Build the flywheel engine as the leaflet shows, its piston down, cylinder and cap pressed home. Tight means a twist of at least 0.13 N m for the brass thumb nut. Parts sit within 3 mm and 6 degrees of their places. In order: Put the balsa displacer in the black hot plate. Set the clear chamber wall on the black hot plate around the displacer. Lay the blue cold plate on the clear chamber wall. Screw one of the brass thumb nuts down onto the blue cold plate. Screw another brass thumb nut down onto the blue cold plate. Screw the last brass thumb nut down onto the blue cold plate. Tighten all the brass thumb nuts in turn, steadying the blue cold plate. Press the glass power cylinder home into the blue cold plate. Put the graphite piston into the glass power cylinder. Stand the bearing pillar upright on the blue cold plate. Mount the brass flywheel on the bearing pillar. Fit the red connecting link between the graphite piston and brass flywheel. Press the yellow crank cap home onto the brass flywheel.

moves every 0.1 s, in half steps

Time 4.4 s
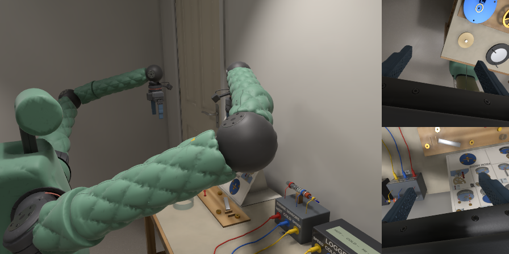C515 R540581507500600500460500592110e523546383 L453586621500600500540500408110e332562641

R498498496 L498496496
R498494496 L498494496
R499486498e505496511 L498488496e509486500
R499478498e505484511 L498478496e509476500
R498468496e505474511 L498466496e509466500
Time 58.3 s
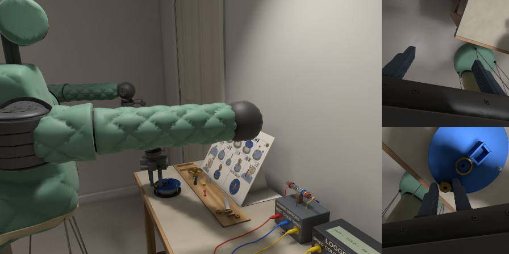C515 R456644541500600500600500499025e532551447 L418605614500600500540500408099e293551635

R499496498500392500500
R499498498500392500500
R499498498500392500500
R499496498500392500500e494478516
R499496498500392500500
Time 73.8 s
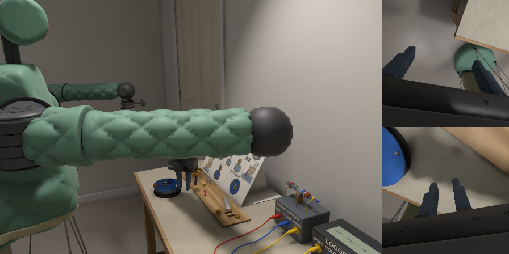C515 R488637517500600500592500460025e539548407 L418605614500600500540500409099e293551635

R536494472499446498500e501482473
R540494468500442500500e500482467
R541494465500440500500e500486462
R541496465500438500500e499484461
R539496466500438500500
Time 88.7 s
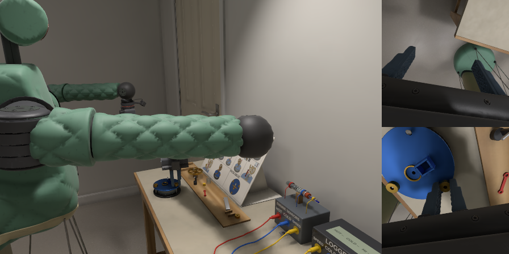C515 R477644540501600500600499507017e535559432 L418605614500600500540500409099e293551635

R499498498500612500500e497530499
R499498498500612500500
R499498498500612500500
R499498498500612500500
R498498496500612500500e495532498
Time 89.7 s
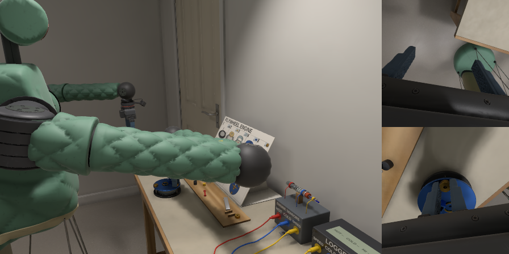C515 R477644540500600500455500410017e533577427 L418605614500600500540500408099e293551635

R498498496500544500500
R498496496500512500500
hold
hold
R498496496500480500510
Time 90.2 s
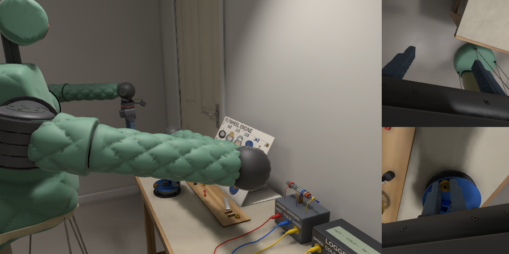C515 R477644540499600500447500415017e533578427 L418605614500600500540500409099e293551635

R498496496500456500509
R499498498500426500500
R499498498500400500500e506464517
R499496498500388500500
R499496498500388500500
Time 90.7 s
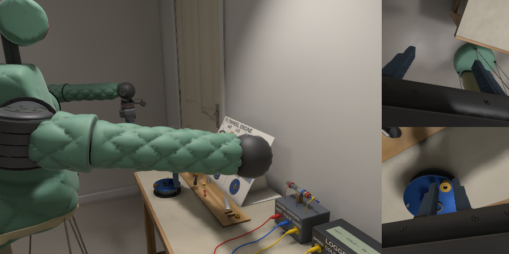C515 R477644540500600499526499403026e534571429 L418605614500600500540500409099e293551635

R499496498502388499500
R501498497502386499500
R499496498500388500500e501468517
R498498496500386500500
R499496498500390500500
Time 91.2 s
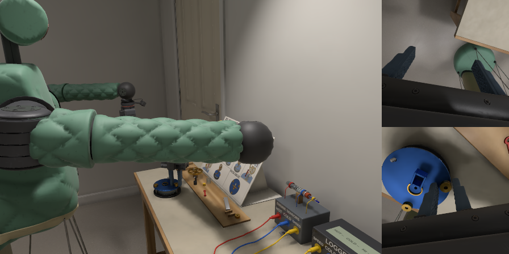C515 R477645540501600500597499475026e535562431 L418605614500600500540500408099e293551635

R498498496500392500500
R499496498500390500500e501470515
R499496498500392500500
R499496498500392500500
R498498496501394502500
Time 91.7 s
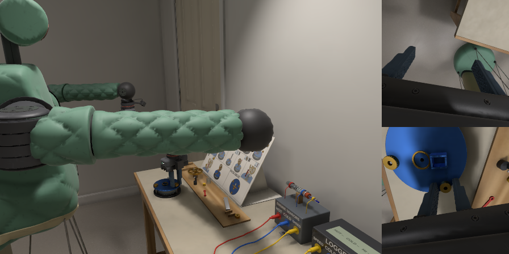C515 R477644540501600500571500570026e535555433 L418605614500600500540500408099e293551635

R498498496500394500500
R499496498500394500500e498480514
R499496498500392500500
R499498498500392500500
R499498498500394500500e498482514
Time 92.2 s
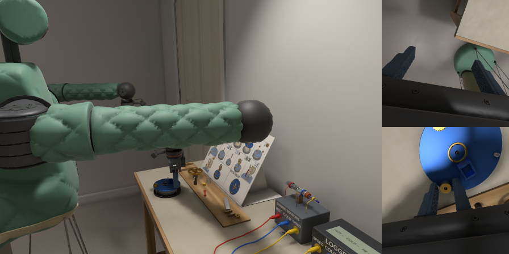C515 R477645540500600500479500598026e535549435 L418605614500600500540500409099e293551635

R499496498500392500500
R498496496500392500500
R499496498500392500500
R499496498500394500500e495486518
R498498496500392500500
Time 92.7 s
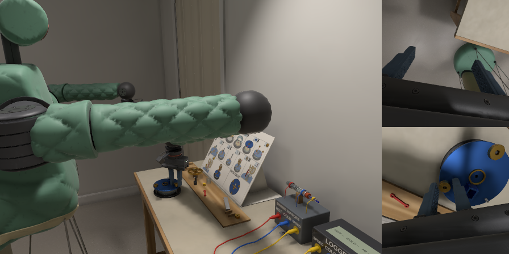C515 R477644540500600500406500533026e535544437 L418605614500600500540500408099e293551635

R498498496500392500500
R498498496500402500500
R501496497500438500500
R501496497500476500500
hold
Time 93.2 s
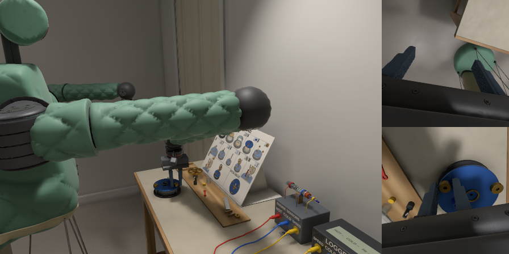C515 R478644540499600500403499476026e535541438 L418605614500600500540500409099e293551635

hold
R499498498500520500474
R497498499500544500500e499504507
R499498498502572499500
R499496498502594499500
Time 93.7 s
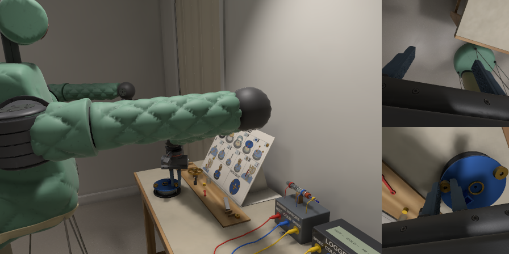C515 R477644540500600500401500517017e535542437 L418605614500600500540500408099e293551635

R498496496500606500500
R498496496500606500500
R499496498500608500500e498520505
R499496498500608500500
R499496498500610500500
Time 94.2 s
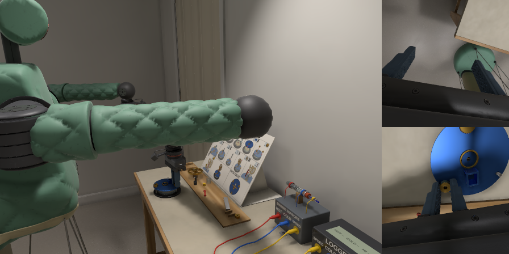C515 R478644540500600500462500593017e535547436 L418605614500600500540500408099e293551635

R499496498500608500500
R498496496500606500500e500520500
R498496496500606500500
R499496498500608500500
R499496498500608500500
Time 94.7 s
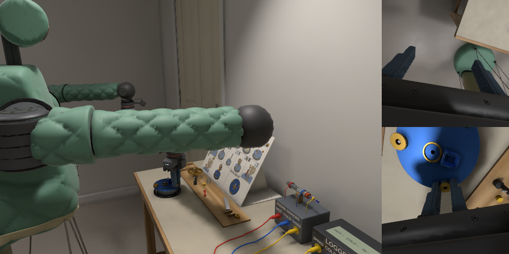C515 R478645540500600500559500581017e535552434 L418605614500600500540500409099e293552635

R496496497500606500500
R496496497502606499500e497528499
R499496498502608499500
R499498498500608500500e497528499
R499498498500608500500
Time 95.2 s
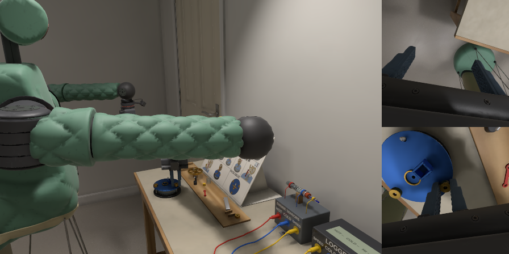C515 R478645540500600500600500494017e535559432 L418605614500600500540500409099e293551635

R499498498500610500500
R499496498500612500500e496534500
R499496498500612500500
R499496498502614499500
R498498496502612499500e494532501
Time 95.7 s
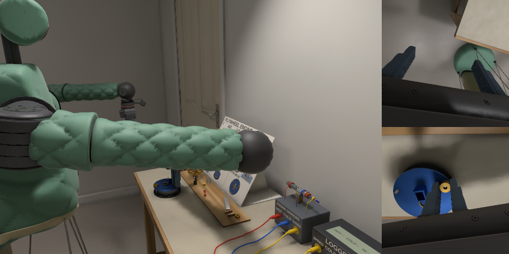C515 R478645540500600500544500410017e534568429 L418605614500600500540500408099e293551635

R496498497500614500500
R496498497500612500500
R498498496500612500500
R499498498501606502500e491536500
R499496498501566502500
